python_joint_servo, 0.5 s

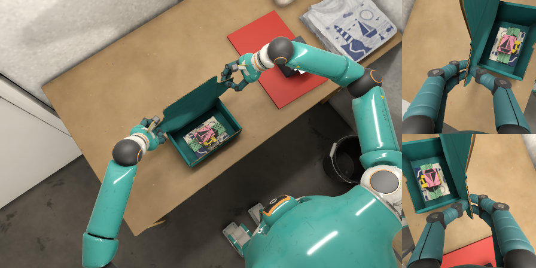R joints 75 58 -37 97 -97 77 -116, 583 -141 196, 32 45 -83, 93 -30 19, 0, tips 0 -8 145, 12 6 147, -12 8 146. L joints 96 70 -72 98 -81 56 -117, 584 151 193, 32 -43 -84, -93 -30 -20, 0, tips 0 8 145, 12 -7 146, -12 -8 147. Torso joints 449. Base. Camera 290 181 1112, 20 -15 -97, -58 -81 0
right.servo_j([1.303, 1.008, -0.637, 1.692, -1.692, 1.343, -2.031])
right.gripper.move(0.000)
right.move_thumb(0.000, -0.008, 0.145)
right.move_index(0.012, 0.006, 0.147)
right.move_middle(-0.012, 0.008, 0.146)
left.servo_j([1.680, 1.228, -1.258, 1.707, -1.407, 0.980, -2.043])
left.gripper.move(0.000)
left.move_thumb(0.000, 0.008, 0.145)
left.move_index(0.012, -0.007, 0.146)
left.move_middle(-0.012, -0.008, 0.147)
torso.move(0.449)
base.move(0.000, 0.000, 0.000)

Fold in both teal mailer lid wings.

right.servo_j([1.319, 1.005, -0.688, 1.916, -1.965, 1.417, -1.294])
right.move_thumb(0.000, 0.003, 0.139)
right.move_index(0.012, -0.004, 0.142)
right.move_middle(-0.012, -0.003, 0.142)
left.servo_j([1.767, 1.231, -1.345, 1.925, -1.776, 1.019, -1.161])
left.gripper.move(0.001)
left.move_thumb(0.000, -0.004, 0.139)
left.move_index(0.012, 0.000, 0.143)
left.move_middle(-0.012, 0.005, 0.141)
